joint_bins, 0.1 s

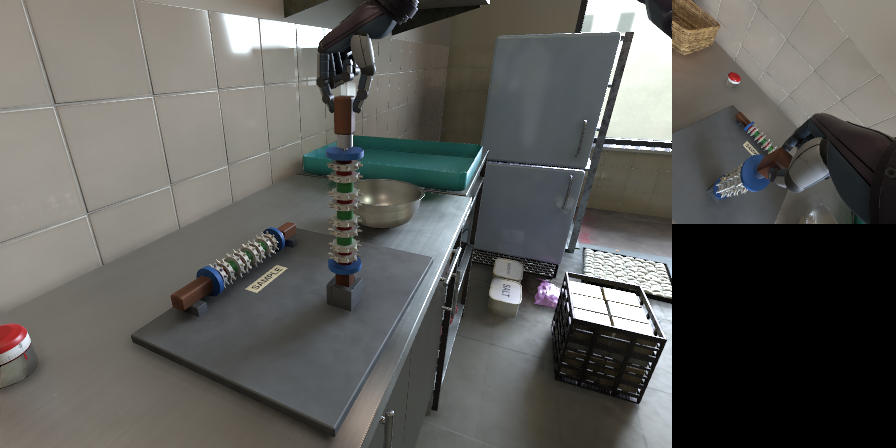R joints 135 32 -126 122 78 -57 87, 476 -69 322, 0 0 -100, 100 7 0, 11, tips 12 23 104, 13 54 105, 6 38 53, -9 36 47, -18 35 43. Torso joints 813. Base. Camera 284 401 372, 37 -84 -40, -92 -40 -1

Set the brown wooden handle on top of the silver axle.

128 115 129 123 137 108 160 0 128 128 128 128 128 128 128 128 128 128 128 128 128 128 128 128 128 128 128
